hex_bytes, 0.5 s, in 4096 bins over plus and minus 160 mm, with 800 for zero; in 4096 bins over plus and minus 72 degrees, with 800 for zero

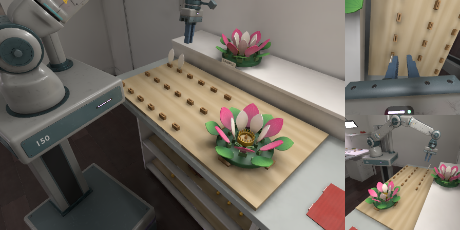R 60 365 943, -12 97 -21, -53 -24 -81, 18. Base. Camera 549, -1 63 77, 100 2 0

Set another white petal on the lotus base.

5F364BA398097A7987D66800800800
